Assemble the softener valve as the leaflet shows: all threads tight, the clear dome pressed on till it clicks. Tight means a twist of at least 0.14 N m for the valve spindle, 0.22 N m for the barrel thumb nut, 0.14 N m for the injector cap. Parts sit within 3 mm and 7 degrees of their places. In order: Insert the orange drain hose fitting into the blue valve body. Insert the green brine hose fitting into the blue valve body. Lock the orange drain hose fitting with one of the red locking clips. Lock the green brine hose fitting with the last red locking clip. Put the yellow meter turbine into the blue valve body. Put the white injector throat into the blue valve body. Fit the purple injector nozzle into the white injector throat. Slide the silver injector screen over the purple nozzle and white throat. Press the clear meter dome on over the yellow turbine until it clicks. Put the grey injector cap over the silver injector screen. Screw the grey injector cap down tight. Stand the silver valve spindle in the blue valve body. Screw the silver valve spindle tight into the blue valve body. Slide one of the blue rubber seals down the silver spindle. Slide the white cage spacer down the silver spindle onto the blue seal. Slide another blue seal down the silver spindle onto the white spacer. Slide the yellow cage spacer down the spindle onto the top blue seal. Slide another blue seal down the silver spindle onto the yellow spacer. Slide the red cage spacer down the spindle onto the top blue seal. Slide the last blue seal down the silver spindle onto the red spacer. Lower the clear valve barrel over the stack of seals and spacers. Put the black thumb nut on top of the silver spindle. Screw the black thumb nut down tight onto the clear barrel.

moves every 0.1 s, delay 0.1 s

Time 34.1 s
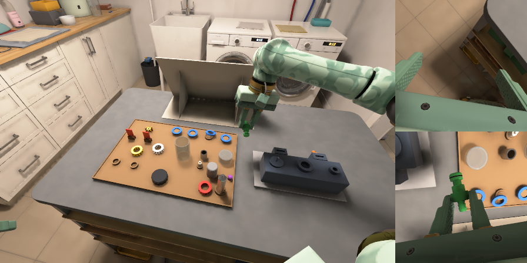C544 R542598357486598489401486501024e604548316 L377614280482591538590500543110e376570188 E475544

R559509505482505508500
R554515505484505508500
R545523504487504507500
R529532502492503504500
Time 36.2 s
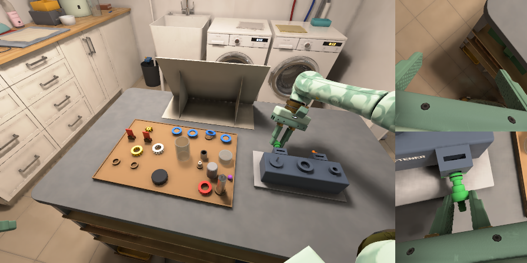C544 R570619356470587462405474516024e610554310 L377614280481591538590500543110e376570188 E475544

R499500494
R499499494
R500499495
R499499495
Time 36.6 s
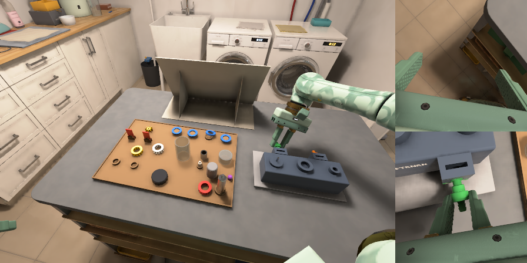C544 R570619354470587462405474516024e611553309 L377614280481591538590500543110e376570188 E475544

R499500495
R499500494
R500499494
R500499494
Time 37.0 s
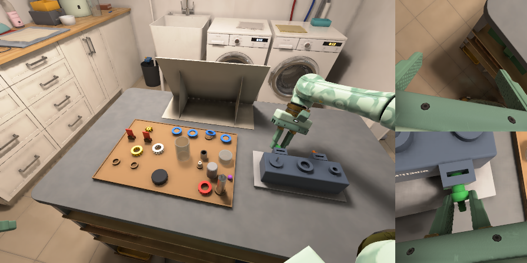C544 R569619351470587462405474516024e613553308 L377614280481591538590500543110e376570188 E475544

R499500495
R499500495
R499499495
R500499497
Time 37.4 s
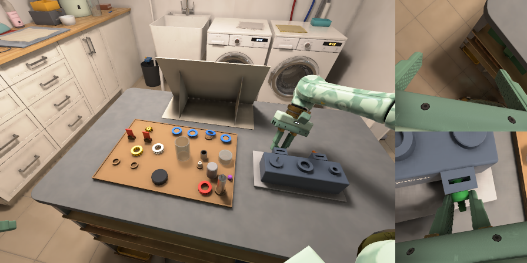C544 R569619349470587462405474516024e614552306 L377614280481591538590500543110e376570188 E475544

R500499497
hold
hold
R500499499500500500500
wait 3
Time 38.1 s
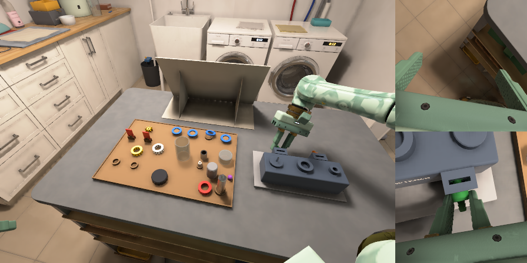C544 R569619349470588462405474516024e614552306 L377614280481591538590500543110e376570188 E475544

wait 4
R500499499500500500515
R500499498500500500512
R500499498
R500500498499500500500
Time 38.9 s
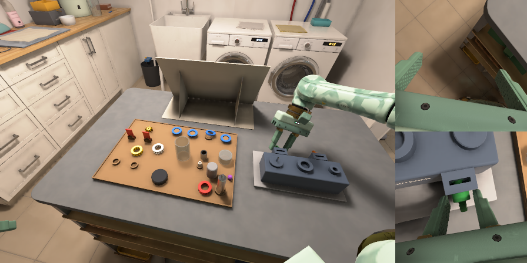C544 R569619349470588462405474516036e614552306 L377614280481591538590500543110e376570188 E475544

R500498498
R499490498
R499480498
R499467498
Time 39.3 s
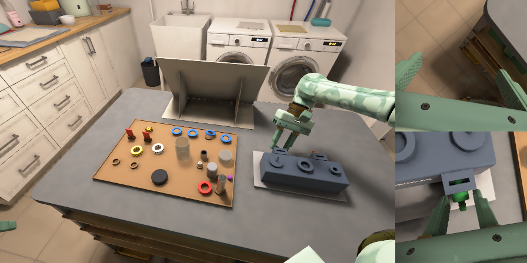C544 R569616349470587462405474516036e615551305 L377614280481591538590500543110e376570188 E475544

R499458498
R499453498
R499456499
R499467500
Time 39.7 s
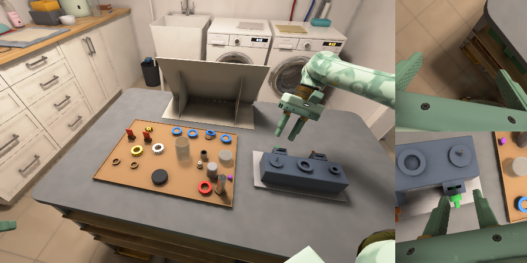C544 R569599349470588462405475516036e617547304 L377614280481591538590500543110e376570188 E475544

R500478500
R500489500
hold
hold
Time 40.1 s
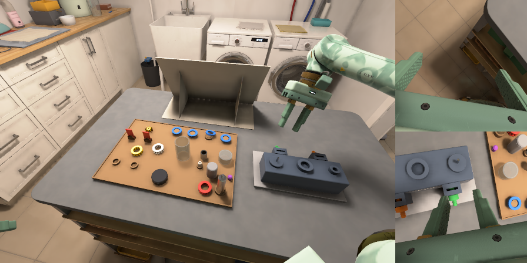C544 R569592349470588462405475516036e617545304 L377614280481591538590500543110e376570188 E475544

hold
B502503496
B506510487
B512520475
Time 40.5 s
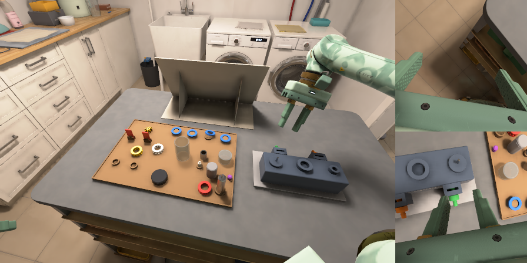C544 R569592349470588462405475516036e616545305 L376614280481591538590500543110e377570188 E475544

B518529464
B523536455
B526541449
B528543446
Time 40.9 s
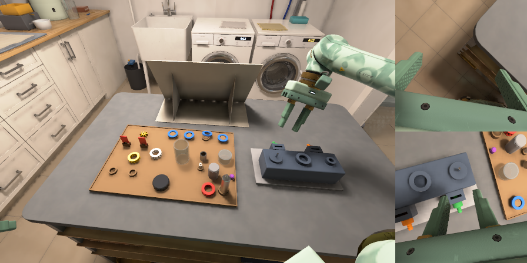C544 R569592349470588462405475516036e617545306 L377614280481591538590500543110e379570186 E475544

B528542446
B525539451
B521533458
B516525468
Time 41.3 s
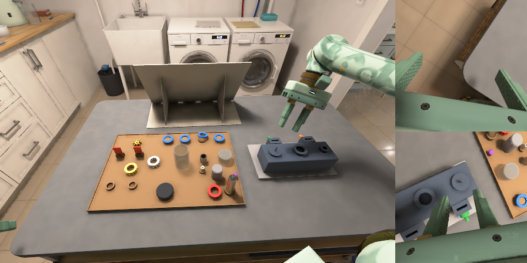C544 R569592349470588462405475516036e618545306 L377614280482591538590500543110e379570186 E475544

B510516480
B505509490
B503512488
B505524475
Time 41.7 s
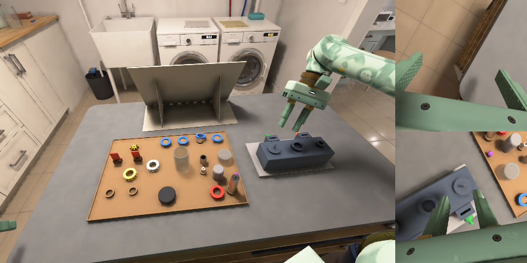C544 R569592349470588462405475516036e617545305 L377614280481591538590500543110e377570188 E475544

R498499499500500500500 B509537459
B513548447
B515555440
B515556438
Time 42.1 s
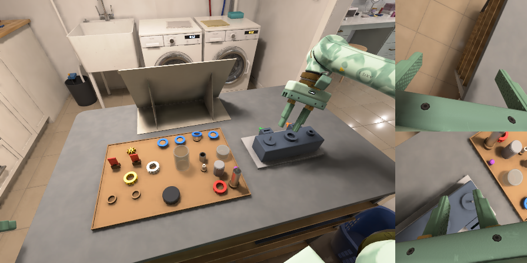C544 R569592349470587462405474516036e618545308 L377614280481591538590500543110e380570186 E475544

R500499499 B514553441
B512546450
B509535463
B505520479
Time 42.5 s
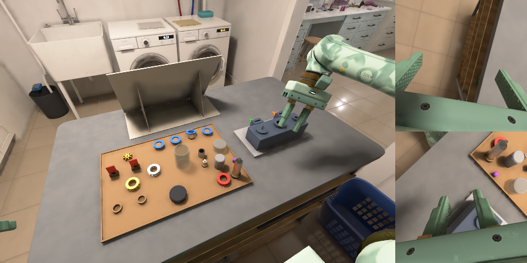C544 R569592349470588462405475516036e618545306 L377614280482591538590500543110e379570187 E475544

hold
hold
hold
hold
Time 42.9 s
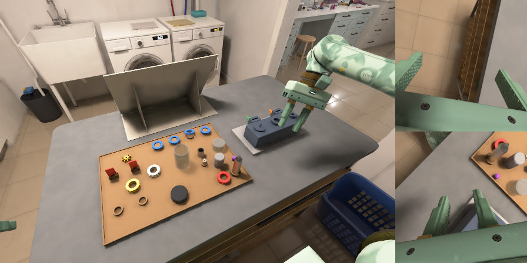C544 R569592349470587462405474516036e616545304 L376614280481591538590500543110e376570188 E475544

hold
hold
hold
R496492499500501500500
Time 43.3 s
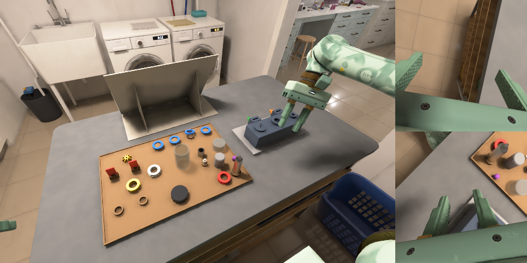C544 R569592349470587462405474516036e617545304 L377614280481591538590500543110e376570188 E475544

R489486498500502499487
R470492497501507496500
R452504496502511494500
R440511494503514493500
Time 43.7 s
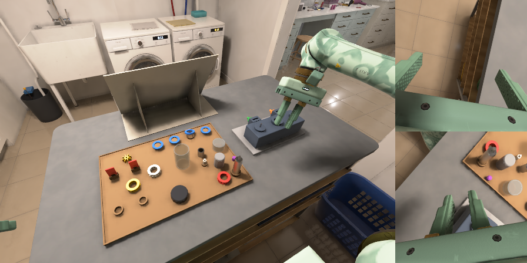C544 R560589348471589465405478523023e616545306 L377614280481591538590500543110e376570188 E475544

R437512494503515493500
R436512493503515493500
R436512493503515493500
R436513493503515493500
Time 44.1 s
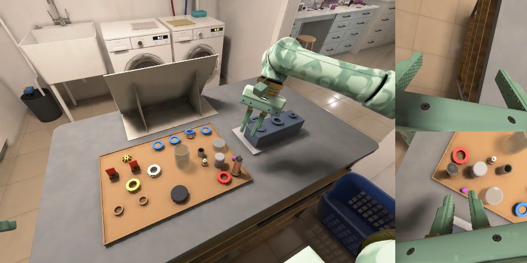C544 R534594345474593475410487541023e607549313 L377614280481591538590500543110e376570188 E475544

R437512494503515493500
R437512494504515493500e453504525
R437512493504515493500
R437512493504515493500
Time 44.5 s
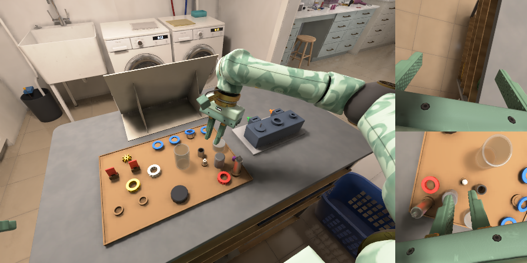C544 R508599343480597484420493559023e590552324 L377614280481591538590500543110e376570188 E475544

R437512493503515493500
R437512493503515493500
R437512493504515493500
R437511493504515493500
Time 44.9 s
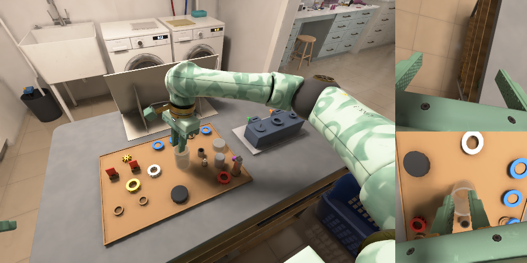C544 R482605339488599491434499575023e564553331 L377614280481591538590500543110e376570188 E475544

R438511493504515494500
R442511494504514494500
R448510494504512494500
R462507496503509496500
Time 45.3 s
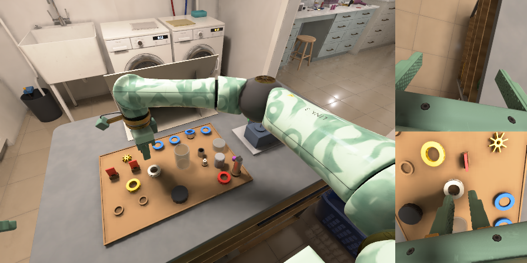C544 R457610336497600497451501587023e534552328 L377614280481591538590500543110e377570188 E475544

R475503497502506498500
R489501499
R496500500501501500500
hold
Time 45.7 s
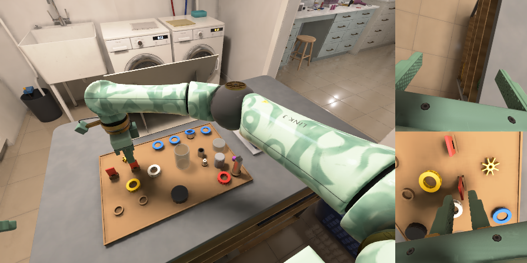C544 R448611335500600499457501590023e519552322 L377614280481591538590500543110e377570188 E475544

hold
R501508501501501501500
R502516502501502501500
R502519501
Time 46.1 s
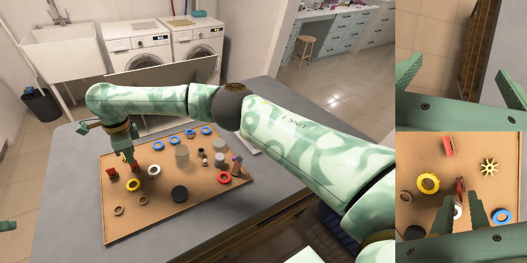C544 R448613336500600500458499591023e519552322 L377614280481591538590500543110e376570188 E475544

R501516500500501500500
R500509500
R500503500500500500478
hold
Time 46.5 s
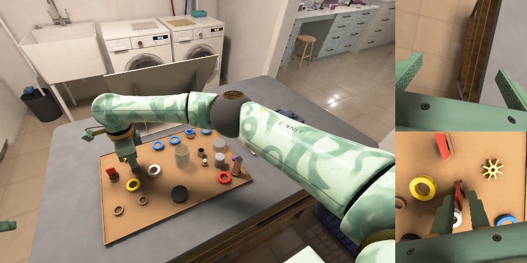C544 R448619336500600500459500591020e519556321 L377614280481591538590500543110e377570188 E475544

hold
hold
R500498500
R500491500
